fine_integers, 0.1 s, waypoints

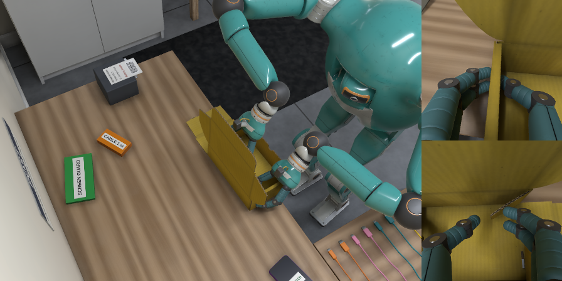R 565 -64 66, 59 -4 -81, -5 -100 1, 33, tips 0 -26 146, 12 24 146, -12 25 147. L 586 103 31, 80 1 -61, 0 -100 -2, 4, tips 0 15 143, 12 -7 145, -12 -7 146. Base. Camera 1042 440 1199, -33 -43 -84, -81 59 2
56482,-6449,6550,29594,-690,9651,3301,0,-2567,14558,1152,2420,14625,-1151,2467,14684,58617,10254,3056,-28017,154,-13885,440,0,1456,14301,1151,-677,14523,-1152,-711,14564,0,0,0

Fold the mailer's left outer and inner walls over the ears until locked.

53888,-10760,10538,29536,-587,9719,3454,0,-2565,14552,1151,2600,14610,-1152,2513,14679,58604,10094,2255,-27847,167,-14157,0,0,512,13901,1151,263,14110,-1152,403,14092,-62,-12,-2
